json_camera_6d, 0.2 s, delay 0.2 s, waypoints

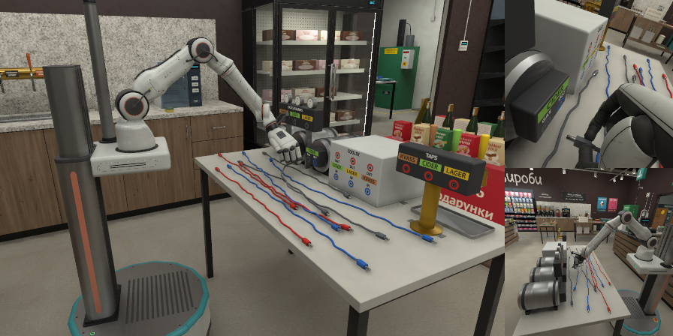R 204 -17 1632, 30 85 43, 43 28 -86, 2, tips 26 47 156, 26 76 158, 9 65 87, -14 62 78, -32 60 71. Base. Camera 1362, -1 -95 -32
{"arm": {"position": [0.204, -0.017, 1.632], "rotation": [0.854, -0.441, 0.277, 0.426, 0.284, -0.859], "gripper": 0.002, "thumb": [0.026, 0.047, 0.156], "index": [0.026, 0.076, 0.158], "middle": [0.009, 0.065, 0.087], "ring": [-0.014, 0.062, 0.078], "little": [-0.032, 0.060, 0.071]}, "base": [0.000, 0.000, 0.000]}

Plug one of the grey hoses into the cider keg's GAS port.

{"arm": {"position": [0.203, -0.016, 1.632], "rotation": [0.853, -0.442, 0.277, 0.426, 0.285, -0.859], "gripper": 0.000, "thumb": [0.026, 0.063, 0.148], "index": [0.029, 0.060, 0.148], "middle": [0.009, 0.065, 0.087], "ring": [-0.014, 0.062, 0.077], "little": [-0.031, 0.060, 0.071]}, "base": [0.000, 0.000, 0.000]}
